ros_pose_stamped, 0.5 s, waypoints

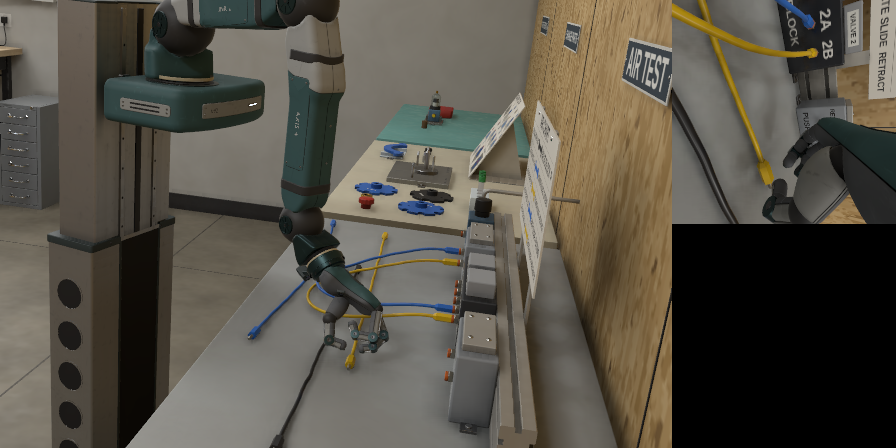R 540 -188 23, 19 -56 -80, 95 33 -1, 9, tips 17 30 105, 18 64 107, 6 43 73. Base. Camera 978 -1271 582, -39 88 -28, 90 43 9
pose: {position: {x: 0.5404, y: -0.1878, z: 0.0235}, orientation: {x: 0.550, y: 0.774, z: -0.185, w: 0.252}}
gripper: {position: 0.0089}
thumb: {thumb_x: 0.0173, thumb_y: 0.0298, thumb_z: 0.1054}
index: {index_x: 0.0178, index_y: 0.0640, index_z: 0.1065}
middle: {middle_x: 0.0063, middle_y: 0.0433, middle_z: 0.0730}
base: {forward: 0.0000, left: 0.0000, turn_left: 0.000}

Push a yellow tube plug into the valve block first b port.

pose: {position: {x: 0.5405, y: -0.1863, z: -0.0031}, orientation: {x: 0.550, y: 0.775, z: -0.184, w: 0.249}}
gripper: {position: 0.0100}
thumb: {thumb_x: 0.0174, thumb_y: 0.0296, thumb_z: 0.1062}
index: {index_x: 0.0176, index_y: 0.0648, index_z: 0.1076}
middle: {middle_x: 0.0063, middle_y: 0.0434, middle_z: 0.0746}
